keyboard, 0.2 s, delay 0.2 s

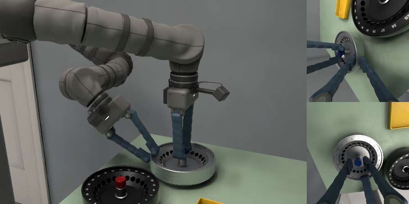R 69 342 681, 0 100 0, -40 0 -92, 32. L -10 364 698, 71 68 -18, -66 73 17, 12. Camera 407, 0 31 95, 100 0 0

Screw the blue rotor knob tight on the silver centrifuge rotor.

R> f1 x32 L> x3
